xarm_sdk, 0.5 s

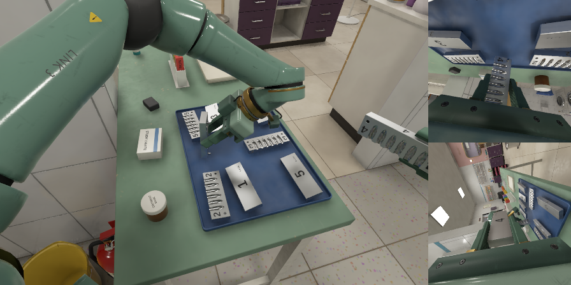R 539 -114 212, 50 86 -9, -5 -7 -100, 40. L 518 248 82, -28 64 -72, -91 -41 -1, 39. Camera 180 40 472, 60 34 -72, 49 -87 0
right.set_servo_cartesian([538.9, -113.6, 212.4, -95.1, 0.3, -30.3])
right.set_gripper_position(307)
left.set_servo_cartesian([518.1, 248.1, 81.8, -179.2, 44.3, -65.0])
left.set_gripper_position(304)

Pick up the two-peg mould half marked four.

right.set_servo_cartesian([538.8, -113.6, 213.0, -95.0, 0.3, -30.3])
right.set_gripper_position(233)
left.set_servo_cartesian([517.9, 248.2, 75.8, -179.0, 44.5, -65.2])
left.set_gripper_position(0)
